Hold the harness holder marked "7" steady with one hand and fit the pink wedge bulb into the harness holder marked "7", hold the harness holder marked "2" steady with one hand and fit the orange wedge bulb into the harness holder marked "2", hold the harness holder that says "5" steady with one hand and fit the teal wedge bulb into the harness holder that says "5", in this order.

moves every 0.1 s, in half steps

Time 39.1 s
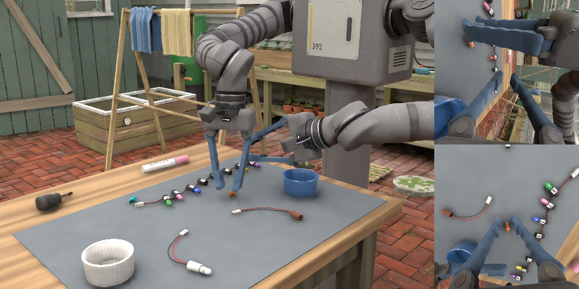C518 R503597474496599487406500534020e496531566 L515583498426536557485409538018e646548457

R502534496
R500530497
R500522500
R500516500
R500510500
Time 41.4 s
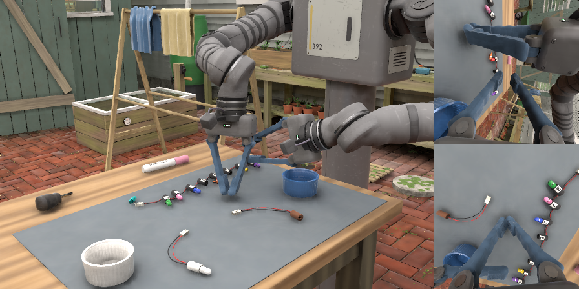C518 R503599474495599486407501537000e496533565 L514583496426536557485409538018e646549458

R498468507491546495500 L492502486
R499468511488558491500 L492504486
R495470519486566488500e460496536 L492504486
R495474526485570487500e456502544 L493504488
R493478533483574485500e454500551 L493502488
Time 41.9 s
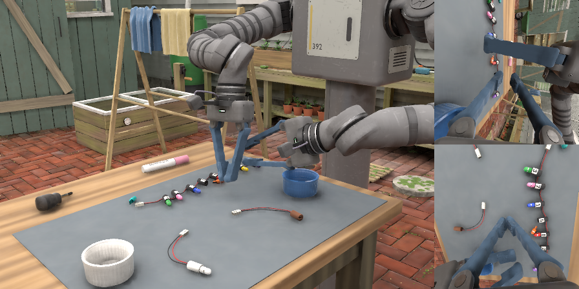C518 R502593477494598479431511572000e490531571 L513584493426536557486409538018e644549458

R493482536482574484500e453506554 L491502489
R492486539482576481500e456514557 L490504490
R490490543482576481500e458512560 L491504492
R492494545483574478500e461516561 L489504493
R492496545483574478500e462510562 L491504495
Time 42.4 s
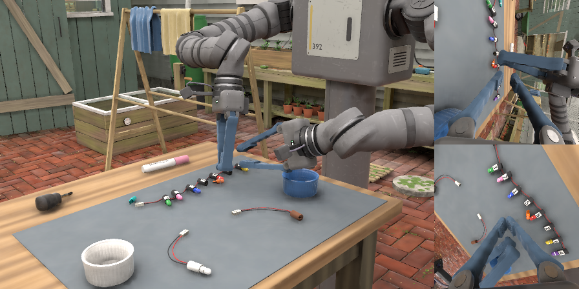C518 R501590486493595470479529594000e480534583 L511584491426536557485409538018e642550458

R493498543482574476500e468518560 L490504497
R492498542483574475500e472518558 L490506497
R494498538482572474500e476520557 L490504500
R493500533481570472500e479516552 L490504500
R495500526482566474500e483514546 L491504502
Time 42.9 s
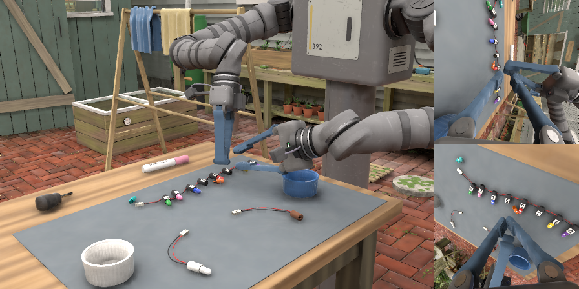C518 R499590493492592461533540586000e475537595 L509585491426536557485409538018e640551458

R496500518485560474500e488518537 L492504503
R499500511486552475500e493514526 L492504503
R499500506488542479500e495506519 L494502505
R500500503492528486500e494500512
hold
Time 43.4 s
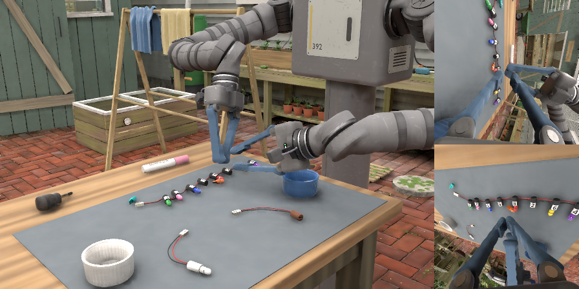C518 R499590496492589455564539567000e473539601 L508586492426536557485409538018e639552458

hold
hold
hold
R496502501512502503529 L513496510
R491504502525504506500 L525490519
R484508502537506509500 L535488529
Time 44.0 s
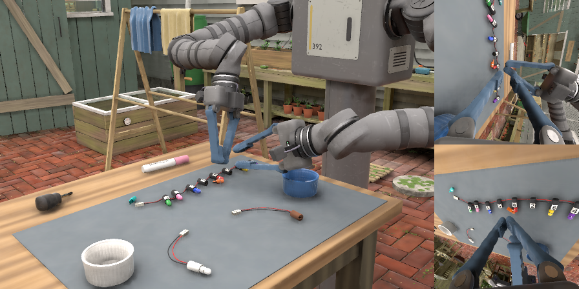C518 R498590496490592462565535568000e473537599 L510585494426536557485409538018e640551458

R475512504547508511500 L537486527
R464518506555510513500 L535488529
R457520503558510513500 L533488525500502500500
R458522505558510513500 L528488523
R462524504555508513500 L524490522
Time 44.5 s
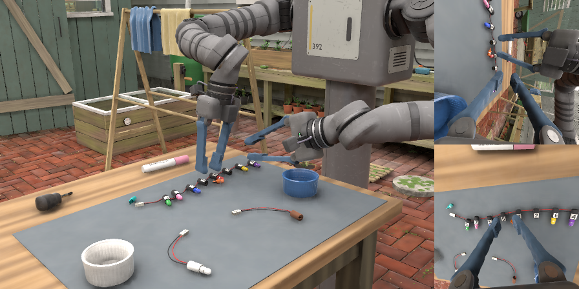C518 R491594497481598500567513573029e481524579 L516582499426536557486409539018e647548458

R474524505549508510500 L522490518
R484522502540506509500 L520492515
R493524501525504506500 L513494510
R499526498514502505500
R502524499
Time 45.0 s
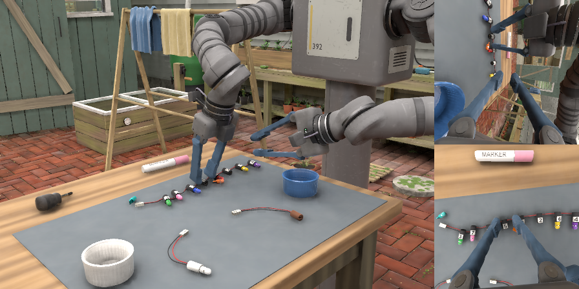C518 R488599497477595523569499572029e495521564 L519581502426536557486409539018e650546458

R502520499
R501512494
R500506490
R500502484
R502502480
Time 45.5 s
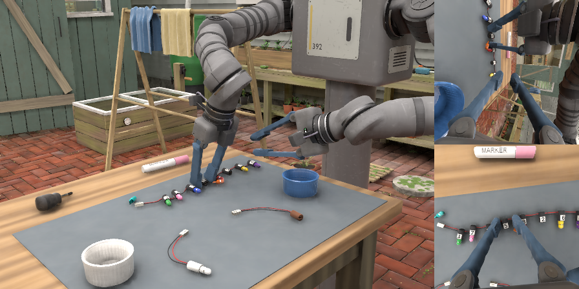C518 R488601495476594523569500572029e498523562 L519581502426536557486409539018e650546458

R504502479
R505502481
R508502481
R510504484
R513504485
